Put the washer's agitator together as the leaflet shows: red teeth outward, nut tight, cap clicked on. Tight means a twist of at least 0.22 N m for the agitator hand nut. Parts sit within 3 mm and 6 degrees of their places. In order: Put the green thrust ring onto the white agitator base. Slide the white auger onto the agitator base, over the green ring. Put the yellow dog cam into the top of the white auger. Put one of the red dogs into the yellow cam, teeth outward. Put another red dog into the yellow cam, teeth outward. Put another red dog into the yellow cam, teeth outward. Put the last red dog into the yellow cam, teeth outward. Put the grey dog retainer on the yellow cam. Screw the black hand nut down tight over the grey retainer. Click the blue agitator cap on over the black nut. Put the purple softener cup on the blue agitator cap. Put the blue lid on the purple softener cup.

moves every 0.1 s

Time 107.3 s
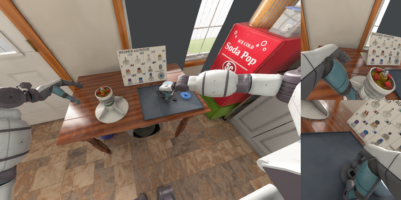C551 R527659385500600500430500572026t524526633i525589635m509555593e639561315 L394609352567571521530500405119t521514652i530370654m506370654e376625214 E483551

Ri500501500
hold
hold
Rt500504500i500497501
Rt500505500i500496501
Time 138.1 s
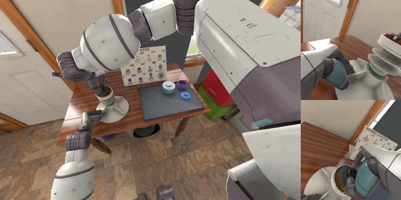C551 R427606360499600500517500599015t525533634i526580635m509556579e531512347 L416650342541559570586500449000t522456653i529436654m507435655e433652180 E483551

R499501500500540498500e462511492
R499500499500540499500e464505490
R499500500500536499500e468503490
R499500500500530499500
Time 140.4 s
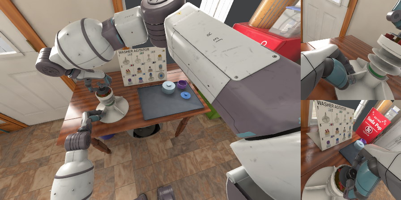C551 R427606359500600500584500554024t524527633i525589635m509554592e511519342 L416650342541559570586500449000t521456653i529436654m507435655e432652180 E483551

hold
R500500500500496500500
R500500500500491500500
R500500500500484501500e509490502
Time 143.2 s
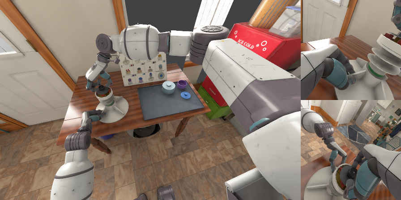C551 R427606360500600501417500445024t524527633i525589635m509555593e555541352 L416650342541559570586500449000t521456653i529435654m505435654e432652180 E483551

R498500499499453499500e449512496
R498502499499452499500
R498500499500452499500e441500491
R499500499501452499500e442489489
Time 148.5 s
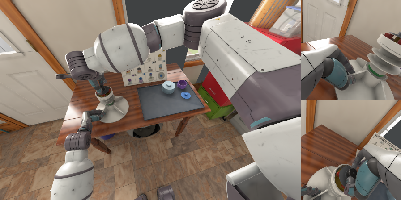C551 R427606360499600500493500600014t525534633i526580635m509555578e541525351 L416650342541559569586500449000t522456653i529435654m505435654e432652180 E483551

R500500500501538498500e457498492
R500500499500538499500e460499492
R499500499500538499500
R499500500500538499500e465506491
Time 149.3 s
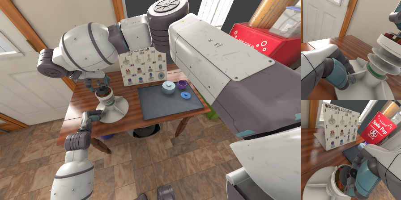C551 R427607359500600500580500560014t524534633i526580635m509555578e514524344 L416650342541559569586500449000t521456653i529435654m505435654e432652180 E483551

R500500501500507500500
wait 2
Rt500506498i501493498
Rt500502499i500497499
R500500500t500499500i500501500
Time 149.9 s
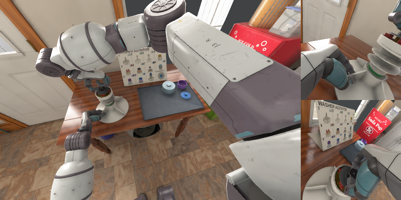C551 R427606359500600501583500555014t524534633i526581636m509555578e513524343 L416650342541559569586500449000t521456653i529435654m505435654e432652180 E483551

Re498496499
Rt500499500 Lt502477492i500509497m501512494
Rt500499500i500501500
Rt500497500i500503500
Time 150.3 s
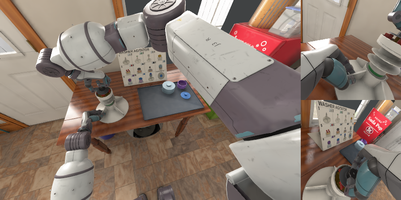C551 R427607359500600500583500555016t524532633i526582636m509555578e512523343 L416651342541559569586500449000t521456653i529435654m505435654e432652180 E483551

Rt500492501i499508499m500499504
Rt500493499i499506499m500498508
Rt500498500m500498509
Rt500502499m500500508
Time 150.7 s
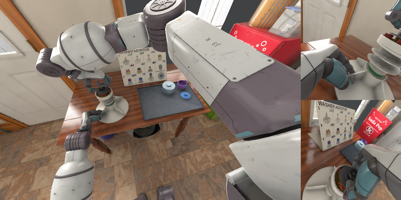C551 R427607359500600500583500555026t524525633i525589635m509553586e512523343 L416650342541559569586500449000t521456653i529435654m505435654e432652180 E483551

Rm500501506
Rm500501504
Rm500501503
hold
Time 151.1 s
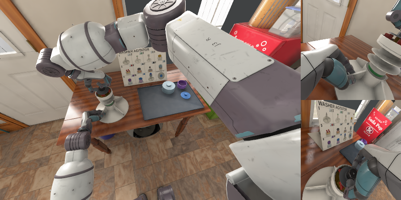C551 R427607359500600500583500555024t524527633i525589635m509554592e513523343 L416651342541559569586500449000t521456653i529435654m505435654e432652180 E483551

R500500500500496500500
R500500500500491500500
R500500500500483500500
R501500500499476500500
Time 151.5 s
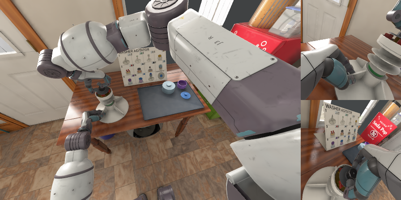C551 R426607359500600500578500563024t524528633i525589635m509555593e515522344 L416651342541559569586500449000t521456653i529435654m505435654e432652180 E483551

R501500501499468500500e524485506
R501500501500461501500
R501499501500457501500e537485508
R501500500499454501500e542487508
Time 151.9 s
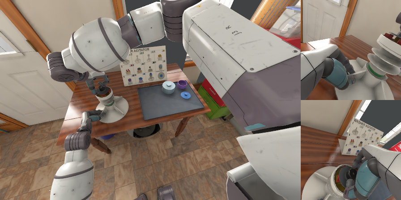C551 R427607359501600500529499596024t524528633i525589635m509555593e526515347 L416650342541559569586500449000t521456653i529435654m505435654e432652180 E483551

R501500500499453501500e547490508
R501500500499452502500e550494507
R500500501499452502500
R500498502499453502500e547500504
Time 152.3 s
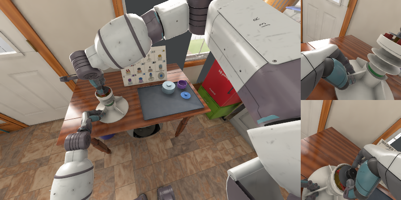C551 R427606360501600501460500592024t524528633i525589635m509555593e545512349 L416651342541559569586500449000t521456653i529435654m505435654e432652180 E483551

R501502501498455502500e539500502
R500499502498457502500e530496500
R499499501499463502500e517490499
R499500501499470502500
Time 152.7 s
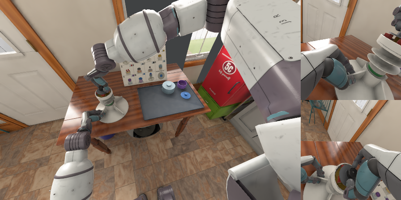C551 R427606359501600501414501551024t524528633i525589635m509555593e556509349 L416650341541559570586500449000t521456653i529435654m505435654e432652180 E483551

R499499501498475501500
R499500502498476501500
R499500502499476501500
R499501501499476501500e512538506
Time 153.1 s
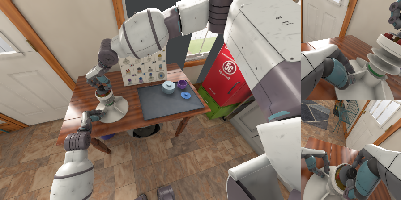C551 R427606360501600501401500516024t524528633i525589635m509555593e559513350 L416650341541559570586500449000t521456653i529435654m505435654e432652180 E483551

R499500500499476501500e511556507
R500501500499475500500e506561505
R500502500499472500500
R499500501499468500500
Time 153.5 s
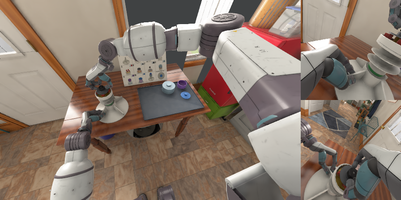C551 R426607360500600500401500483024t524528633i525589635m509555593e561535352 L416650342541559569586500449000t521456653i529435654m505435654e432652180 E483551

R498501500500464500500
R498501500500459500500
R499501500500454499500e454515497
R498500500499452499500
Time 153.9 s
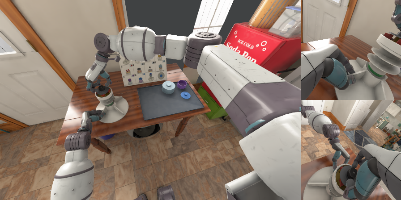C551 R426607360499600501432500427024t524528633i525589635m509555593e548547351 L416650342541559569586500449000t521456653i529435654m505435654e432652180 E483551

R498500499500452499500e442501493
R498501499500452499500e443493490
R499500499501453498500e442486489
R499499499501455498500
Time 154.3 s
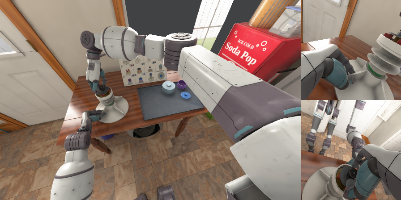C551 R426607359498600499496499400024t524528633i525589635m509555593e526545348 L416650342541559570586500449000t521456653i529435654m505435654e432652180 E483551

R499499500501458498500e454490486
R499500500501464498500
R500499500502471498500e472489491
R500500500502479498500e482487493
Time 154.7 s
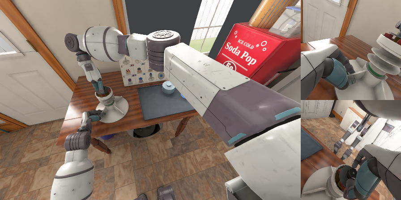C551 R426607359499600499548499412024t524528633i525589635m509555593e512542343 L416650342541559570586500449000t521456653i529435654m505435654e433652180 E483551

R500499501502487499500
R500500501501494499500
hold
hold
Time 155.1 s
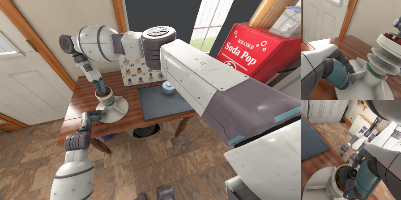C551 R426607359500600500558500418024t524528633i525589635m509555593e509540342 L416650342541559570586500449000t521456653i529435654m505435654e432652180 E483551

R500500500501499500500t500502500i500498500
R500500500500498500500t500505500i500495500
R500500500500498500500
R499500500500497500500i500495500
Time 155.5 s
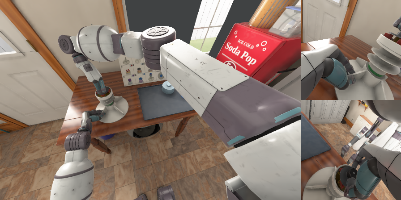C551 R426607359500600500560500420018t524531633i525585635m509555593e508540342 L416650342541559570586500449000t521456653i529435654m505435654e432652180 E483551

R499500501500497500500i500495500
Rt500501500
R500500500500503500500t500502500i500501500
R500500501500509500500t500503501 Lt501477491m502513493
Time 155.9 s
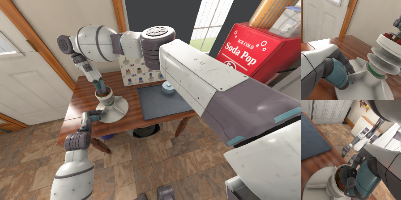C551 R426607359500600500560500420015t524533633i526583635m509555593e508540342 L416650342541559570586500449000t521455653i529435654m505435654e432652180 E483551

R500500501500518499500t501500500i500498499e508501504
R500501501500525500500t501503499i501493498m500500497
R501500501500532500500t501506497i502490497m500499496
R501500501500538500500t501507497e534505512
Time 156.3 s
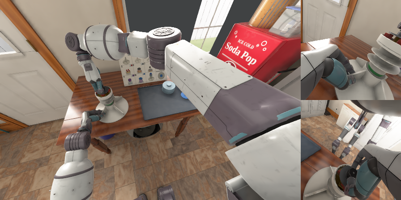C551 R426606359501600501530500404014t524534633i526582635m509555590e515542345 L416650342541559570586500449000t521455653i529435654m506435654e432652180 E483551

R501500501500540500500t501508497m500500496
R501500501500541501500i501491497m500500496e545502513
R501500501500541501500m500500496
R502500501500541501500m500500496e550499510
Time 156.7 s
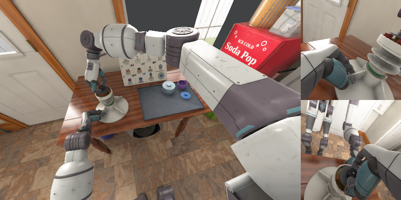C551 R426607360502600501471501404013t524534633i526582635m509554585e532542349 L416650342541559570586500449000t521455653i529435654m506435654e432652180 E483551

R502500501500541501500
R502500501500541501500m500500496e548492506
R502500501500541501500
R502500501501540501500m500501497e539479502
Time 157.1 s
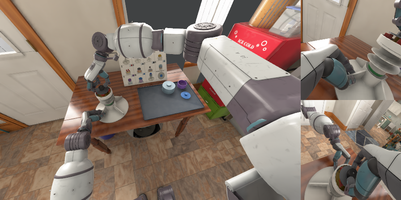C551 R426606360502600500422501438014t524534633i526582635m509554581e550539352 L416650342541559570586500449000t521455653i529435654m506435654e432652180 E483551

R502500501501538501500
R502500500501536501500e525464498
R502500500500533501500
R502500500500529501500
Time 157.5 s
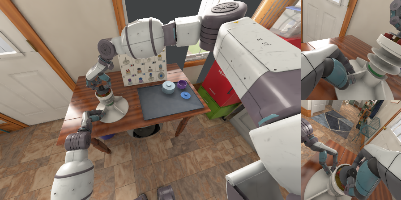C551 R426607360501600500401501486014t525534633i526582635m509555579e560525352 L416651342541559570586500449000t521455653i529435654m506435654e432652180 E483551

R501500500501526501500e499456494
R501500500501525500500
R501500500501524499500e492468495
R502500500501524499500
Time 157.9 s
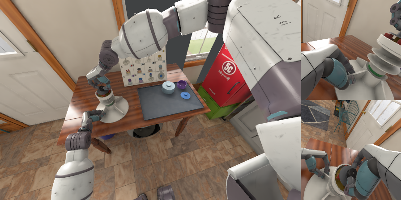C551 R426607360500600500403500523014t525534633i526581635m509555579e558510350 L416651342541559570586500449000t521455653i529435654m506435654e433652180 E483551

R502500500500526499500
R501500500500529499500
R501500500501531499500
R501500500501534499500
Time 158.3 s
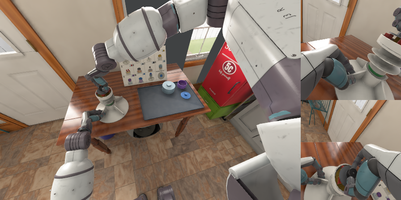C551 R427606360500600499421500561014t525534633i526581635m509555579e554507349 L416650342541559569586500449000t521455653i529435654m506435654e432652180 E483551

R500500500501538499500e476499499
R500500500501540499500
R500500499501540499500e463498496
R500500499501540499500
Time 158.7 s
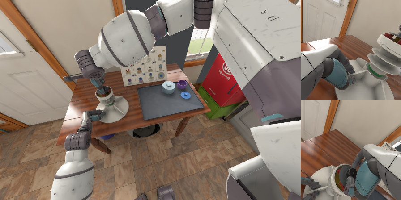C551 R427607360499600500467500594014t525534633i526581635m509555579e543508348 L416650342541559569586500449000t521455653i529435654m506435654e432652180 E483551

R500500500500540499500e458501494
R500500500500541499500
R499500500500541498500e458508492
R499500500500540498500
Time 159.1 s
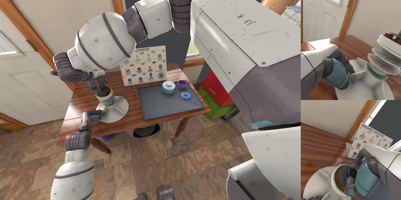C551 R427607359499600500526500597014t525534633i526581635m509555579e527510346 L416650342541559569586500449000t521455653i529435654m506435654e432652180 E483551

R499500500500540499500e465512492
R499501499499536499500
R499500499499531499500
R499500500499524499500
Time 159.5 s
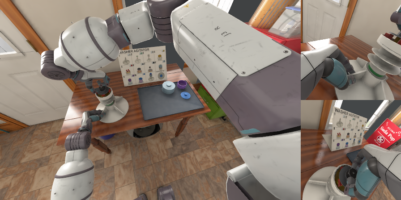C551 R427607359500600500568500574014t525534633i526581635m509555579e515516343 L416651342541559570586500449000t521455653i529435654m506435654e433652180 E483551

R499501500500516499500
R499501500500509500500
hold
hold
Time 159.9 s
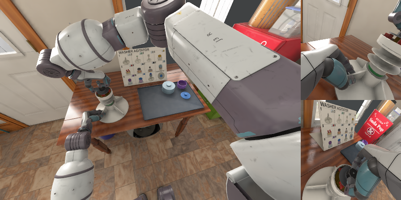C551 R426607359500600501582500558014t524534633i526581635m509555579e512519342 L416651342541559570586500449000t521455653i529435654m506435654e432652180 E483551

Rt500505498i501495498
Rt500501500i500499500
R500500501t500499500i500501500
Re499495499
Rt500499500i500501500
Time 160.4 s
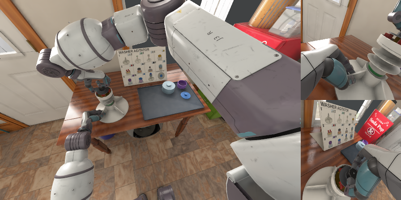C551 R426607359500600500582500558016t524533634i526582636m509555579e511518342 L416650342541559569586500449000t521455653i529435654m506435654e432652180 E483551

Rt500499500i500501500
Rt500496500i499504500
Rt500493500i499506499m500499505
Rm500500507
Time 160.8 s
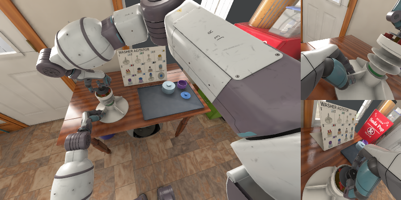C551 R426607359500600500582500558022t524528634i525586636m509555580e511517342 L416650342541559569586500449000t521455653i529435654m506435654e432652180 E483551

Rt500498500m500500507
Rt500502500m500500507
Rm500499506
Rm500500505
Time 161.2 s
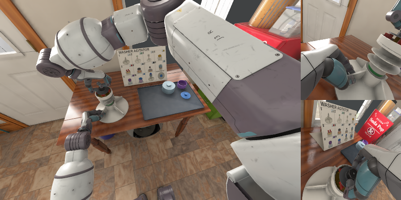C551 R426607359500600500582500558024t524528634i525589635m509554591e511517342 L416650342541559569586500449000t521455653i529435654m506435654e432652180 E483551

hold
R500500500500499500500
R500500500500494500500
R500500500500488500500
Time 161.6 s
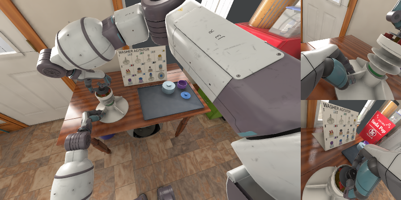C551 R426607359500600500578500563024t524528634i525589635m509555593e512517342 L416650342541559569586500449000t521455653i529435654m506435654e432652180 E483551

R500500500500481500500
R501500500500474500500
R501500500499466500500e526485506
R501500501499460501500
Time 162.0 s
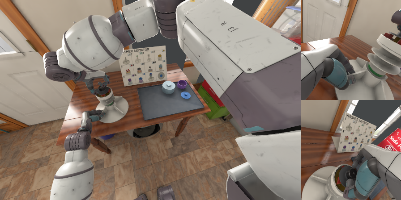C551 R427607359501600500545500589024t524528634i525589635m509555593e519513344 L416650342541559569586500449000t521455653i529435654m506435654e432652180 E483551

R501499501499456501500e539485508
R501499501500453501500
R501500500499452502500e547492508
R500500500499453502500
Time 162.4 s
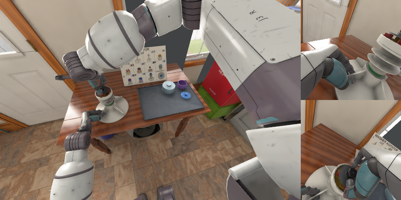C551 R427606359501600500477500597024t524528634i525589635m509555593e536508347 L416650342541559569586500449000t521455653i529435654m506435654e432652180 E483551

R500499501499453502500e547499506
R501501501499453501500 Lt502477491
R500500501499456502500e535501503
R500501501498460502500e523493499 Le501501500
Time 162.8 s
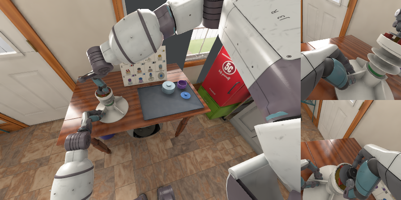C551 R426607359501600501422500562024t524528634i525589635m509555593e552508349 L416651342541559569586500449000t521455653i529435654m506435654e432652180 E483551

R499499501498466502500e511488497
R499499501498472501500
R499499501499475501500
R499499502499476501500e511519505
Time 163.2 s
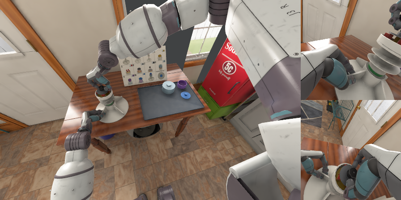C551 R427607360501600501403501525024t524528634i525589635m509555593e556505348 L416650342541559570586500449000t521455653i529435654m506435654e433652180 E483551

R499500501499476501500e518543509
R499501501498476501500e518564511
R500501501498475501500e513568508
R500502500499473500500e504563504
